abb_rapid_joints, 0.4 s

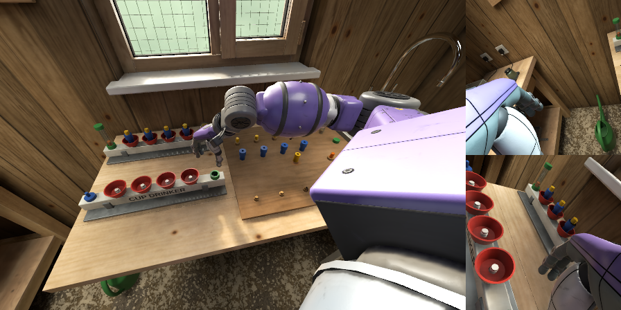R joints 72 74 -51 127 54 -65 43, 465 -258 106, -1 -1 -100, 98 18 -1, 64, tips 14 7 125, 24 86 126, 6 86 125, -10 40 66. L joints 127 89 -63 121 91 -92 32, 400 361 341, 0 0 -100, -100 0 0, 96, tips 15 12 123, 21 -106 124, 4 -106 125, -13 -107 122. Torso joints 429. Base. Head -44 44. Camera 146 -57 475, 52 -50 -70, -69 -72 0
T_ROB_R: MoveAbsJ [72.0,74.2,-51.4,126.9,54.5,-65.1,42.7], vmax, fine, tool0;
T_ROB_R: g_MoveTo 64.1;
T_ROB_R: Set_thumb [14.5,7.2,124.5];
T_ROB_R: Set_index [24.0,86.4,125.7];
T_ROB_R: Set_middle [6.3,86.1,125.3];
T_ROB_R: Set_ring [-10.0,40.3,65.8];
T_ROB_L: MoveAbsJ [127.5,88.9,-62.7,121.0,90.7,-91.7,32.1], vmax, fine, tool0;
T_ROB_L: g_MoveTo 96.0;
T_ROB_L: Set_thumb [15.1,12.0,123.1];
T_ROB_L: Set_index [21.1,-105.7,124.2];
T_ROB_L: Set_middle [4.0,-106.2,125.3];
T_ROB_L: Set_ring [-12.5,-106.9,121.5];
Set_torso [429.4];
Set_base [0.0,0.0,0.0];
Set_head [-43.8,44.0];

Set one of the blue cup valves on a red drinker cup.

T_ROB_R: MoveAbsJ [66.4,87.7,-51.6,113.2,82.8,-43.6,1.4], vmax, fine, tool0;
T_ROB_R: g_MoveTo 64.4;
T_ROB_R: Set_thumb [14.6,6.6,124.5];
T_ROB_R: Set_index [24.0,86.9,125.7];
T_ROB_R: Set_middle [6.2,86.3,125.3];
T_ROB_R: Set_ring [-10.0,40.3,65.4];
T_ROB_L: MoveAbsJ [127.5,88.9,-62.6,121.0,90.6,-91.8,32.1], vmax, fine, tool0;
Set_base [0.1,0.1,0.0];
